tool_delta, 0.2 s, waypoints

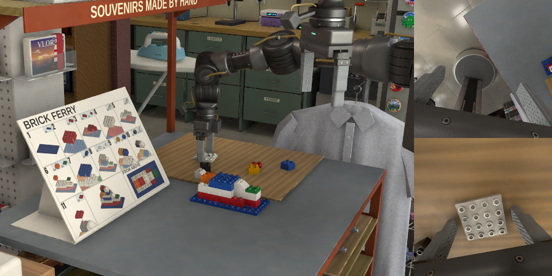R 14 616 1807, 0 100 0, 30 0 95, 83. L 216 241 1077, 0 100 0, -31 0 95, 110. Base. Camera 639, 1 30 95, 100 -3 0

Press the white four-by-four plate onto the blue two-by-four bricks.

R500500500500500500500 L500500500 B500500500
